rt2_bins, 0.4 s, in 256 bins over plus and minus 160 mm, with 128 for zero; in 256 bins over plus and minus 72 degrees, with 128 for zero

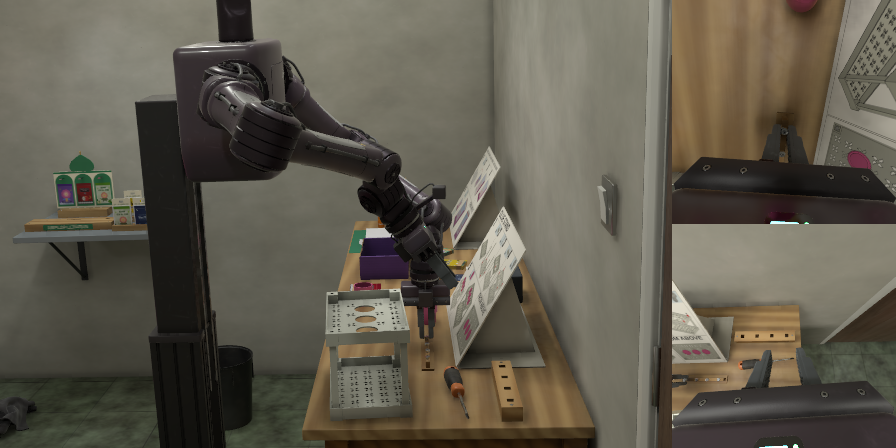R 467 -228 279, 58 3 -81, 7 -100 1, 34. L 423 132 37, 0 1 -100, 100 1 0, 10. Base. Camera 419 -1874 787, -9 97 -23, 100 8 -5

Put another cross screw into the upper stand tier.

0 132 184 89 123 142 135 184 126 129 162 128 128 132 255 128 128 128
